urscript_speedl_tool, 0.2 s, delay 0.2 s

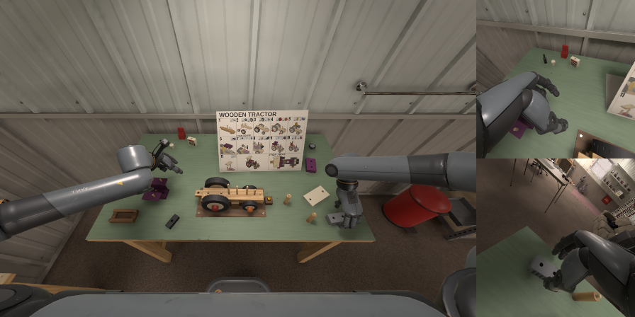R 410 645 256, 1 100 1, 15 1 -99, 52, tips 17 13 123, 27 81 125, 6 81 125, -16 81 121. L -254 548 413, 48 87 13, 62 -24 -74, 34, tips 17 -12 123, 27 -81 125, 6 -44 75, -13 -40 67. Base. Head 0 50. Camera 1526, 0 77 64, 100 0 0

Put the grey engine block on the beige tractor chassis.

speedl(in_tool([0.000, 0.000, 0.000, 0.00, 0.00, 0.00]), a=5) # right
rq_move(117) # right
set_thumb([0.000, 0.000, 0.000]) # right
set_index([0.000, 0.000, 0.000]) # right
set_middle([0.000, 0.000, 0.000]) # right
set_ring([0.000, 0.000, 0.000]) # right
speedl(in_tool([-0.091, -0.124, -0.019, 0.41, -0.02, -0.57]), a=5) # left
rq_move(164) # left
set_thumb([0.000, 0.000, 0.000]) # left
set_index([0.000, 0.000, 0.000]) # left
set_middle([0.000, 0.000, 0.000]) # left
set_ring([0.000, 0.000, 0.000]) # left
set_base([0.000, 0.000, 0.00])
set_head([0.00, 0.00])
